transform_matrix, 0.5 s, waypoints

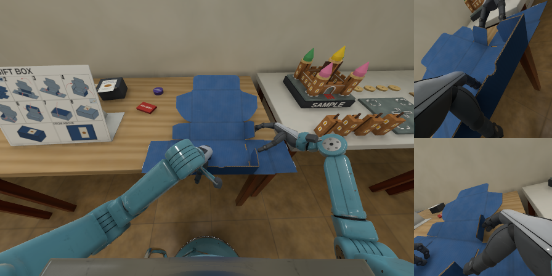R 511 -200 860, -2 85 -52, 100 2 0, 87, tips 15 -5 124, 21 98 126, 4 98 125. L 402 16 821, -7 9 -99, -94 34 9, 96, tips 16 6 123, 21 -103 125, 4 -114 123. Base. Head 0 52. Camera 164 0 1300, 62 0 -78, 0 -100 0
right matrix: -0.017 1.000 -0.018 0.511 0.520 0.025 0.854 -0.200 0.854 0.005 -0.521 0.860; gripper: 0.087; thumb: 0.015 -0.005 0.124; index: 0.021 0.098 0.126; middle: 0.004 0.098 0.125
left matrix: -0.345 -0.936 -0.069 0.402 -0.937 0.339 0.085 0.016 -0.056 0.094 -0.994 0.821; gripper: 0.096; thumb: 0.016 0.006 0.123; index: 0.021 -0.103 0.125; middle: 0.004 -0.114 0.123
base: 0.000 0.000 0.000
head: 0.001 0.901

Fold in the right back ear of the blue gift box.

right matrix: -0.020 0.999 0.044 0.418 0.445 -0.031 0.895 -0.238 0.895 0.038 -0.444 0.849; gripper: 0.095; thumb: 0.015 -0.009 0.124; index: 0.021 0.102 0.126; middle: 0.004 0.102 0.125
left matrix: -0.346 -0.928 -0.141 0.398 -0.936 0.333 0.111 0.020 -0.057 0.170 -0.984 0.804; gripper: 0.083; thumb: 0.016 0.006 0.124; index: 0.021 -0.106 0.124; middle: 0.004 -0.093 0.127
